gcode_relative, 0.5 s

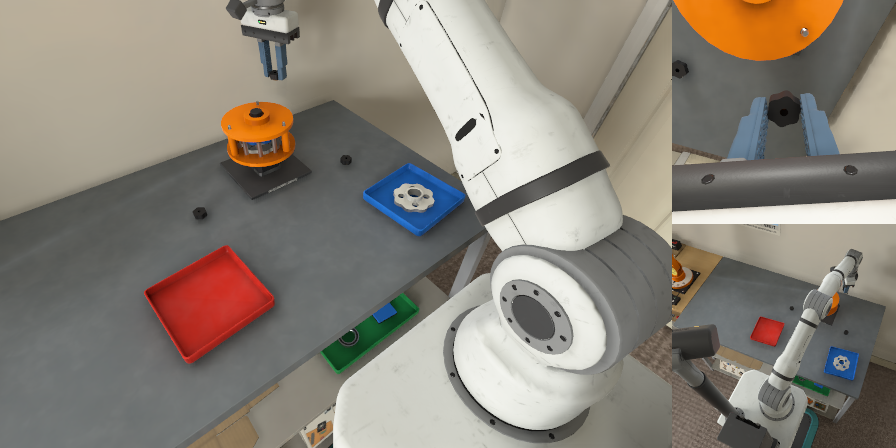R 761 -99 195, 0 0 -100, 90 44 0, 26. Base. Camera 44 282 541, 55 -43 -72, -61 -80 0

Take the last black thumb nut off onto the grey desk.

G91 G1 X0.7 Y-80.7 Z-92.0 A-0.2 B0.2 C-35.7 S0.4
